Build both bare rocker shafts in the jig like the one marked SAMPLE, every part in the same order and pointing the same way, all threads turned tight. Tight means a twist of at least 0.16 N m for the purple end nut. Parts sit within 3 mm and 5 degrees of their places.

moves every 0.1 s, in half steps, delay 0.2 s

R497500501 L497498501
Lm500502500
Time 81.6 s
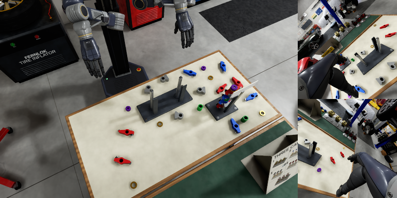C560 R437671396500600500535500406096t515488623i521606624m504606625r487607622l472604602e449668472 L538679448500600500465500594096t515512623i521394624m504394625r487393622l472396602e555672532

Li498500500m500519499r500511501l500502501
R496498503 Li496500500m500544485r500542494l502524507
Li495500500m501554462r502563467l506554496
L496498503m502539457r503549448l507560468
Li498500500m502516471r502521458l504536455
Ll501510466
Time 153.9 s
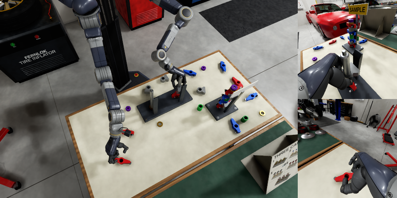C560 R459750305536588470435500424028t516517607i516577608m506543574r490540566l479539559e429714415 L541745410508586449401500485018t516476624i515431625m507455563r490457556l478459551e546684499

L498534504500498500500e486516496
L498514504e493508497
Le498502499
L501498503
hold
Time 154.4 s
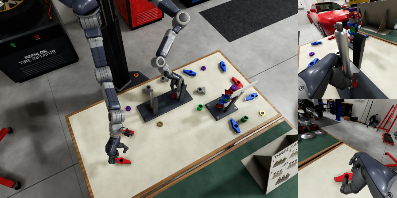C560 R459750305536588470435500424028t516517607i516577608m506543574r490540566l479539559e429714415 L541754410509586449401500484018t516476624i515431625m507455563r490457556l478459551e543688498

hold
hold
hold
L499496502
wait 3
Rt501499501i500501502
Rt502495508i499507510
Rt502486515i498517516
Rt498477514i499522512
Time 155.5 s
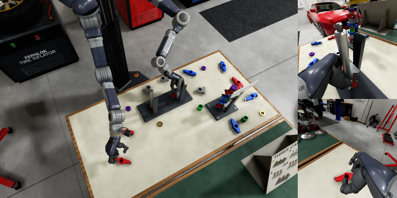C560 R459750305536588470435500424031t517516610i515580612m506543574r490540566l479539559e429714415 L541754410508586449401500484018t516476624i515431625m507455563r490457556l478459551e543688498

Rt499478507i501515505
Rt499487502
Rt499495500i501504500
Rt499498499
hold
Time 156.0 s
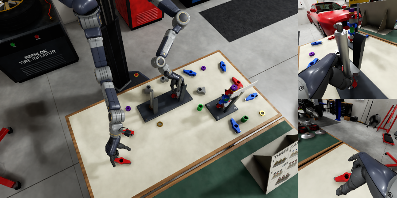C560 R459750305536588470435500424069t516489624i515603624m506543574r490540566l479539559e429714415 L541754410508586449401500484018t516476624i515431625m507455563r490457556l478459551e543688498

Rt500505501i500490502 Lt501484496i502518495
R499500502t500514501i500483501 Lt500495499i500505499
R498502504t500517501i500485501 L501496503t500501500i500499500
R496504503t500513500i500489500 L501488503t501502500i501498500
R493508501t499512500i499495500 L501476503t501503500i501497500
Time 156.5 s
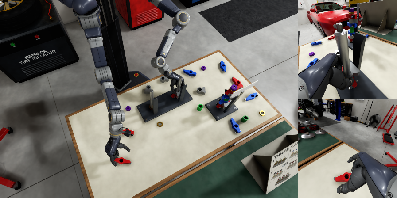C560 R459751305536588470435500424050t516502624i515589625m506543574r490540566l479539559e429714415 L541754410508586449401500484020t515478624i514429626m507455563r490457556l478459551e543688498

R491514500499502502500t499507500i499496500 L497464505t500504500i500496500m500500501r500500501
R490518502t500505500i500496500 L495460511500502500500t500507500i500492500m500501505r500503503l501502503e514482504
R493518501t500503500i500496500 L490466522500506500500m500500506r500502506l501502506e520482514
R493518501 L483474536500510500500m500500506r500501504e523488526
R495514502t501507499i501493499m500500497r500500497l500501498 L468480549502518501500t499501500i500499500m500500506r500500506e525494536
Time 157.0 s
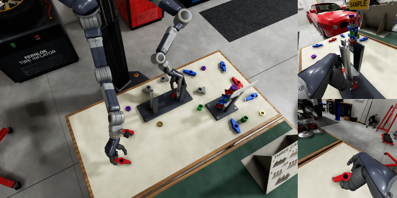C560 R457755305535588469434500425034t515513624i515581626m506543574r490540566l479539559e428715415 L540745412507586449401500486031t516485624i515421626m507456567r490460559l479461554e547684500

R496514503t500501500i500498500m499500500r499500500l500500501 L451486557502526501500r500500504l500500502e525494541
R496516503t500499500i500501500m500500501r500500501l500500501 L427500556503536499500m499500503l500500502e520498534
R498514504 L411510553503540499500r500500502e509502522
R498514504t500498500 L405518550504540500500m500500501l500500501e505504513
R499512502 L410520550504540500500e503502508
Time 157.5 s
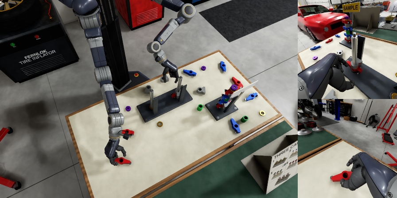C560 R456760305535588469434500425031t515515624i515579625m506543574r490540566l479539559e428715415 L524744426494587451401501513033t515486624i515420626m506456574r490460565l478461559e552683509

R501508503 L428518550503534499500e504502511
R501502503 L450514545502526501500e505500513
L467510533502518501500e505498509
L481506522500510500500e504498506
L493504510500504500500
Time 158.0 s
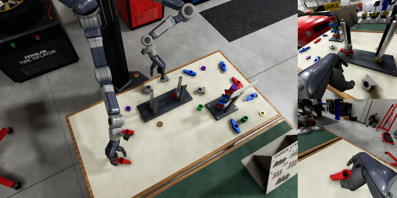C560 R456763305535588469434500425032t515514624i515579625m506543574r490540566l479539559e428714415 L506748438481588457408500540033t515486624i515420626m506456574r490460566l478461559e553684511

hold
hold
hold
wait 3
R500496504
hold
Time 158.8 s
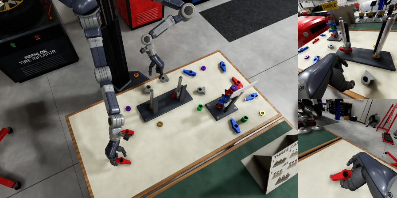C560 R456762305535588469434500425032t515514624i515579625m506543574r490540566l479539559e428714415 L505749439480588457409500542033t515486624i515420626m506456574r490460566l478461559e553684512

hold
R499500502t500501500i500499500
R499512502t500505500i500495500
R499524502501502498500
R499526502t500505500i500495500
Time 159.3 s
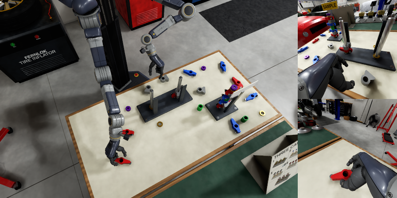C560 R456764305535588469434500425030t515516624i515578625m506543574r490540566l479539559e428714415 L505749439480588457409500542033t515486624i515420626m506456574r490460566l478461559e553684512

R499520502t500504500i500495500
R498512504t500503500i500495500
Rt500503500i500495500
Rt500504500i500495500
Rt500504500i500500499
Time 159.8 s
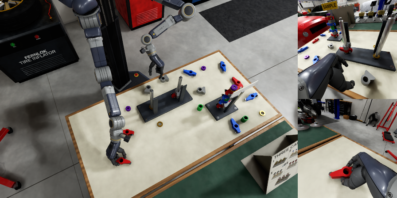C560 R456769305536588469434501425021t515521624i515571625m506543574r490540566l479539559e429714415 L505749438480588457409500542033t515486624i515420626m506456574r490460566l478461559e553684512

Rt500505499i501494499r500500499
Rt501511498i502487497m500500497r500500497l500500498
Rt501516496i502481495l501500497
R501496503i502483495m500500497r500500497
R501486503t501517496i502483496m500500497r500500497l501501497
R501474503m500500497r500500497
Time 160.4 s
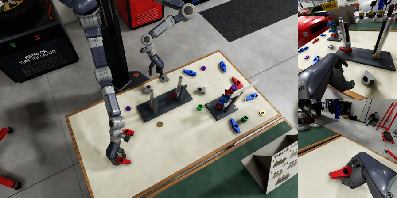C560 R456769305535588469434501425018t515523624i515568625m507543571r490540564l479539557e428714415 L505749439480588457409500542033t515486624i515420626m506456574r490460566l478461559e553684512

R501462503m500500497r500500497l500500498
R501456507i502483495m500500497r500500497l500500498
R506454516498496499500
R511454527498494499500m500500497r500501498l500501498
R520446543500492500500
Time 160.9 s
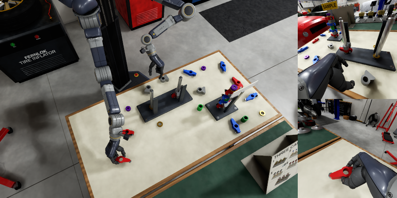C560 R457760306536588469434500424018t514523624i515568625m507544566r491540559l479540553e428715417 L505749438480588457409500542033t515486624i515420626m506456574r490460566l478461559e553684512

R531434557500488500500
R542426571500486500500m500501498r499501499l500501499
R550422581500482500500
R554420587498480499500
R555422590498480499500m500501500r500501499
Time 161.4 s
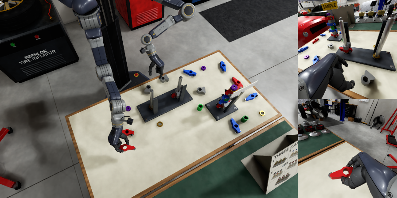C560 R466742322539588473443500418018t514523624i515568625m507544563r490541557l478541551e427721426 L505749439480588457409500542033t515486624i515420626m506456574r490460566l478461559e553684512

R554424592501480498500e499508515
R554424592501478498500
R552428596501478498500
R552430600500478500500
R551438606500478500500
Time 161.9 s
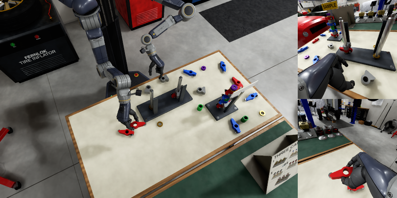C560 R480722347545587480460500408019t514523624i515568625m507545563r490542556l478542551e427724432 L505749439480588457409500542033t515486624i515420626m506456574r490460566l478461559e553684512

R551446608501478498500
R550454610501478498500
R549460607501478498500
R544472594501482498500
R535482576500486500500e508498497 L499498502
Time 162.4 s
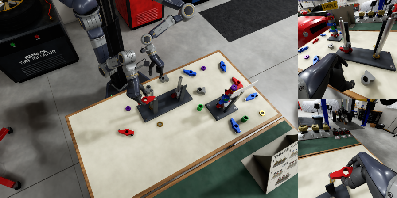C560 R493709376548587489479500402019t514523624i515568625m507545563r490542556l478542551e431724435 L505749439480588457409500542033t515486624i515420626m506456574r490460566l478461559e553684512

R522496552500490500500
R511506527500494500500
R505506513
R500500504503498499500
R499498502
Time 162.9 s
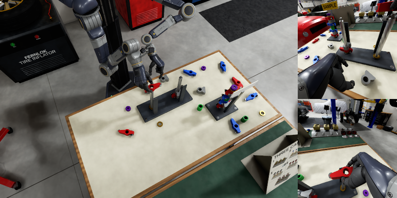C560 R499708388549587493487499401019t514523624i515568625m507545563r490542556l478542551e431725437 L505749439480588457409500542033t515486624i515420626m506456574r490460566l478461559e553684512

R499498502500500500500
hold
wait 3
R497500501
hold
hold
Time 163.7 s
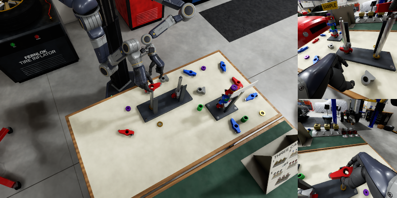C560 R499708388549587494487500401019t514523624i515568625m507545563r490542556l478542551e431725437 L505749439480588457409500542033t515486624i515420626m506456574r490460566l478461559e553684512

hold
R497508501498504499500t503518495r500501499
R496520503499506497500
R498528504499504497500
R498530504
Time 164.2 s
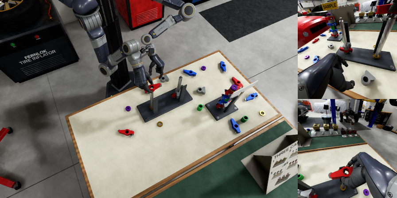C560 R499710388550586492485500401018t515524624i515568625m507545563r490543556l478542551e430726439 L505749439480588457409500542033t515486624i515420626m506456574r490460566l478461559e553684512

R497536501
R497542501
R497558501
R499574502
R497588501500502500500
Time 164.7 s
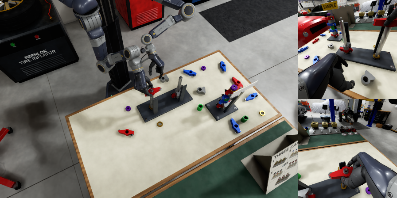C560 R499722388550586492484500401019t515523624i515568625m507545563r490543556l478542551e423728448 L505749439480588457409500542033t515486624i515420626m506456574r490460566l478461559e553684512

R497594501
R497596501
R500594500
R499584502t501517496
R497570501500502500500
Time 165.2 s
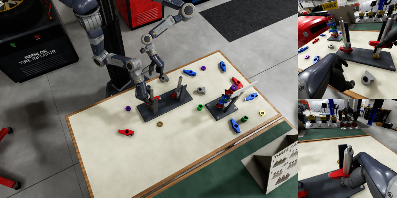C560 R499748388550586492484500401019t516523624i515568625m507545563r490543556l478542551e415729462 L505748439480588457409500542033t515486624i515420626m506456574r490460566l478461559e553684512

R497550501500504500500
R499530502
R499512502
hold
R499498502
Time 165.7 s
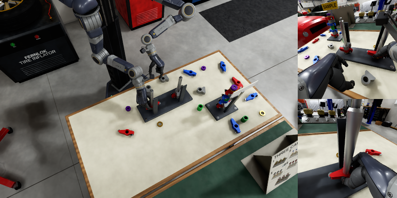C560 R499761388550586491482500402019t515523624i515568625m507545563r490543556l478542551e414729464 L505749439480588457409500542033t515486624i515420626m506456574r490460566l478461559e553684512

hold
Rt501514497i502488497
Rt500505499i501496499
R497496501t500499500i500501500
R497486501t500498500i500502500
R497476501t501497500i500503500
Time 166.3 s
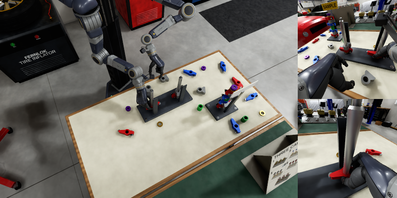C560 R499761388550586491482500402019t515523624i515568625m507545563r490543556l478542551e414729464 L505749439480588457409500542033t515486624i515420626m506456574r490460566l478461559e553684512

R497466501t501496500i500504500
R496460500501500503500t500492500i500508500m500499505r500498504l500499501 L497500501
R488462497501496507500t500495500i500507500m500498507r500499503l500498505 L493502497
R481466493502492510500m500498508r500498506l500499504 L487502490
R469464490502488514500m500500506r500499504 L477506478
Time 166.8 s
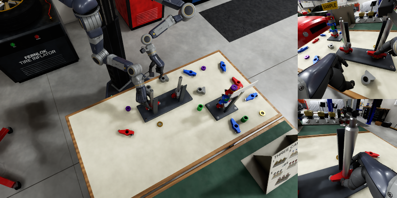C560 R498754388549587491482500402028t515517624i515575625m507545564r490542557l478541551e414729463 L505749439480588457409500542033t515486624i515420626m506456574r490460566l478461559e553684512

R462460486502484519500l500500502 L467512467e474514461
R450456474501478521500r500500502 L460522459500502500500e465518452
R439454460501474521500m500500501r500500502l500500502 L458528458e461522457
R437462446499470515500r500500502 L467536467e464524469
R441474439500470509500r500500502l501500502 L478538481500500500500e472520480
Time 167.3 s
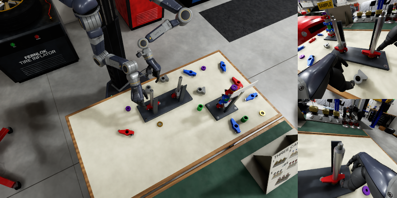C560 R487743383535594499498500400032t515514624i515579625m507544573r490540563l478540557e418729458 L497753430480588457410500543033t515486624i515420626m506456574r490460566l478461559e545689501

R446486441498474504500r500500502 L490532493
R454494447499478497500 L496520498
R455504450502478492500l500499501 L499510502
R451510448503476488500
R448518451505476485500
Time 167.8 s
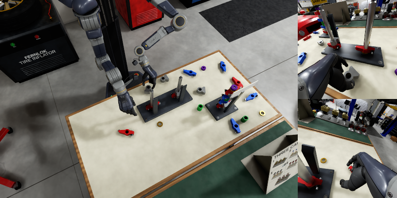C560 R474738369530595506520500402032t515514624i515579625m507544574r490540566l479540559e420729451 L493761426480588458409500543033t515486624i515420626m506456574r490460566l478461559e540693499

R448524460503476484500
R456524471502478486500
R467518480502482490500
R477512489503488493500e489494477
R483508494503492495500
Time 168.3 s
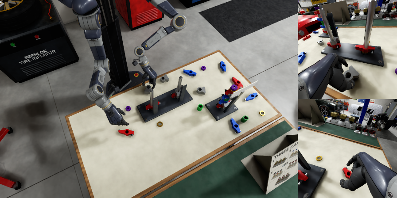C560 R461743357540590518541500409032t515514624i515579625m507544574r490540566l478539560e420727442 L493761426480588458410500543033t515486624i515420626m506456574r490460566l478461559e540693499

R492504498
hold
hold
hold
hold
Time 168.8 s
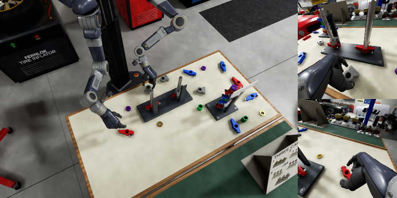C560 R457745354542588522547500412032t515514624i515579625m507544574r490540566l478539560e418726438 L493761426480588458410500543033t515486624i515420626m506456574r490460566l478461559e540693499

hold
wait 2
L501512503t500495500i500505500
L501526503
L498528504t500495500i500505500
L498524504t500496500i500506500e493506497
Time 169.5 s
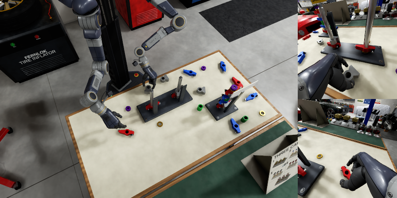C560 R457745354542588522547500412032t515514624i515579625m507544574r490540566l478539560e418726438 L493764426480588458410500543028t515482624i515424626m506456574r490460566l478461559e540694499

L499514502t500496500i500506500
Lt500496500i500506500
Lt500496500i500501500
Lt501495499i501507498m500500499r500500499
L501498503t501489498i502513497m500500497r500500497l501500498
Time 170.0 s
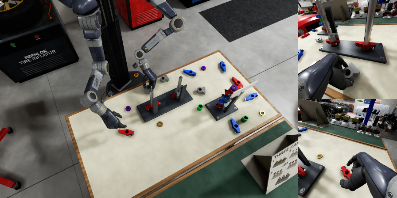C560 R457745354542588522547500412032t515514624i515579625m507544574r490540566l478539560e418726438 L493767426480588458410500543021t515478625i515429626m506456574r490460566l478461559e539695499

R501500503 Lt501484496i502518495
Li502516496m500500497r500500497l501499497
Lt501490498i501510498m500500497r500500497
Lm500500497l500500498
L499496502m500500497r500500497l500500498
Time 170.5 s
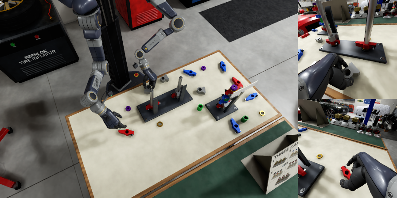C560 R458746354542588522547500412032t515514624i515579625m507544574r490540566l478539560e418726438 L493767426480588458410500543019t515477624i515431625m507456570r491460562l479460556e539695499

L499488502m500500497l500500498
L499478502m500500497r499500497l500499498
L501468503
L501460503498496499500m500500497r500499498l500499498
L499454497497488501500t501488497i501513497m500499498e500490491
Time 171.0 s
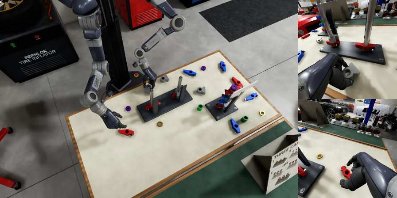C560 R458746354542588522547500412032t515514624i515579625m507544574r490540566l478539560e418726438 L493764426480588458410500543019t515477624i515430625m507456566r490460558l479459553e539694499

L501448489495478502500t502485497i502516496m500499498r500499499e491494482
L502434481492466503500t502483496i503518495r499499499l500499499e479500475
L503422475490458502500t502481495i503520494r499498499e466502464
L501414470488450501500t502478494i503521493e454496452
L502408468488448501500t502477494i503522493e447488444
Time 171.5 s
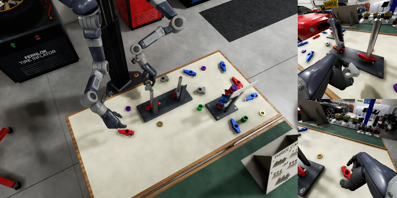C560 R458746354542588522547500412032t515514624i515579625m507544574r490540566l478539560e418726438 L494747421490585449402500519019t515477624i515431625m507455563r490458556l478458551e536693494

L502402463491454500500e450476441
L503402461496464498500e456464444
L504410464504482500500e472454456
L506420469510500502500e492450470
R500498504 L507430470515518501500e509450482
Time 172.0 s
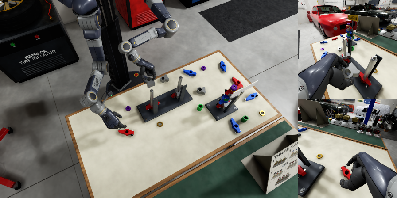C560 R457746354542588522547500412032t515514624i515579625m507544574r490540566l478539560e418726438 L495722410510583446401500483019t515477624i515431625m507455563r490457556l478458551e524685479

L509436471517532501500e521452492
L509444471513542502500e533458505
L508452473503546499500e541468515
L509464476491546500500e550486530
L510474478483544503500e553504543
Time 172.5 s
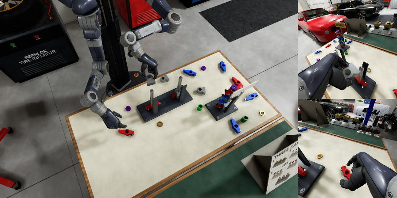C560 R457746355542588522547500412032t515514624i515579625m507544574r490540566l478539560e418726438 L497706402495589455401500512019t515477624i515431625m507455563r490457556l478458551e531673478

L510482483481534507500e545508541
L507488486484522506500
L503494484487506505500
L502496481489490504500
L500500482496474500500
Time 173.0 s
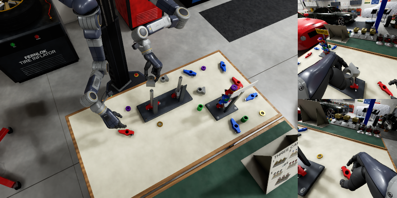C560 R458746355542588522547500412032t515514624i515579625m507544574r490540566l478539560e418726438 L499701396479583448408500538019t515477624i515431625m507455563r490457556l478458551e540674486

L497502483503462499500
L495506482504454500500
L496508485506452501500e427486448
L496510489505460498500e437484459
L496510494503470499500
